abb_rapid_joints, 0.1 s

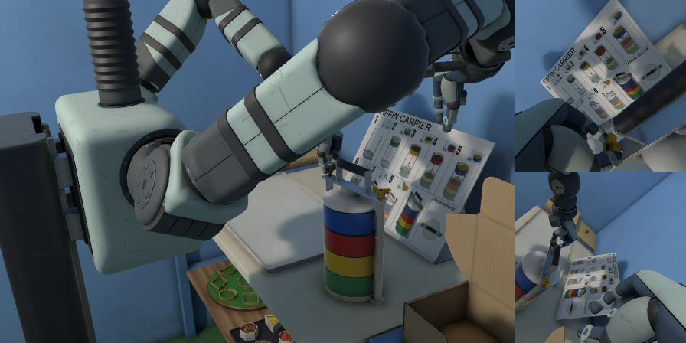R joints 154 50 40 97 30 -49 -82, 493 -203 421, 7 15 -99, 40 90 17, 8, tips 13 25 104, 13 54 105, 5 37 62, -8 34 55. L joints 137 7 53 117 67 1 33, 478 95 255, 1 3 -100, -93 -37 -2, 4, tips 13 -27 104, 13 -49 105, 5 -38 53, -8 -36 46. Torso joints 776. Base. Camera -81 -778 654, 38 85 -36, 90 -43 -6
T_ROB_R: MoveAbsJ [153.8,49.6,40.1,96.7,29.5,-49.1,-82.4], vmax, fine, tool0;
T_ROB_R: g_MoveTo 7.9;
T_ROB_R: Set_thumb [12.8,24.6,104.3];
T_ROB_R: Set_index [12.8,53.7,105.4];
T_ROB_R: Set_middle [5.2,36.6,62.3];
T_ROB_R: Set_ring [-8.4,33.8,55.4];
T_ROB_L: MoveAbsJ [137.4,6.9,53.2,117.4,67.0,1.1,32.8], vmax, fine, tool0;
T_ROB_L: g_MoveTo 4.1;
T_ROB_L: Set_thumb [12.9,-27.0,103.9];
T_ROB_L: Set_index [13.5,-49.4,105.1];
T_ROB_L: Set_middle [5.4,-38.0,52.8];
T_ROB_L: Set_ring [-8.2,-36.0,46.4];
Set_torso [775.9];
Set_base [0.0,0.0,0.0];

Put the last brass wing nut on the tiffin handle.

T_ROB_R: MoveAbsJ [153.9,49.7,40.1,96.8,29.5,-49.1,-82.4], vmax, fine, tool0;
T_ROB_R: g_MoveTo 8.5;
T_ROB_R: Set_thumb [12.4,23.9,105.1];
T_ROB_R: Set_index [12.8,54.4,105.6];
T_ROB_R: Set_middle [5.0,36.5,62.6];
T_ROB_R: Set_ring [-8.4,33.8,55.9];
T_ROB_L: MoveAbsJ [136.8,6.5,53.0,117.5,66.8,1.7,33.4], vmax, fine, tool0;
T_ROB_L: g_MoveTo 0.0;
T_ROB_L: Set_thumb [13.6,-38.8,100.4];
T_ROB_L: Set_index [15.2,-37.9,101.3];
T_ROB_L: Set_middle [5.4,-38.0,52.7];
T_ROB_L: Set_ring [-8.2,-36.0,46.3];
Set_base [0.1,-0.1,0.0];
